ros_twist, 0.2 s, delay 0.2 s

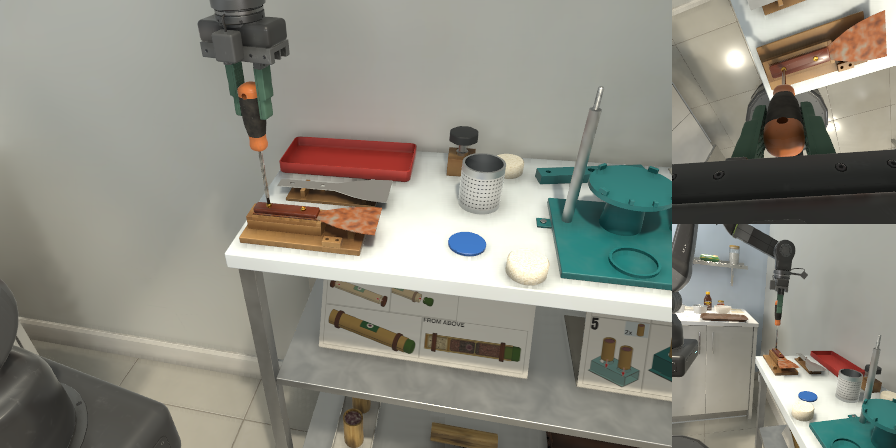R 518 -58 218, 0 0 -100, -6 -100 0, 31. Base. Camera -61 -446 492, 74 34 -58, 39 -92 -5

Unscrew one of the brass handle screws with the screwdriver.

twist: {linear: {x: 0.004, y: -0.006, z: -0.001}, angular: {x: -0.01, y: -0.01, z: 2.19}}
gripper: {position: 0.000}
cmd_vel: {linear: {x: 0.000, y: 0.000}, angular: {z: 0.00}}
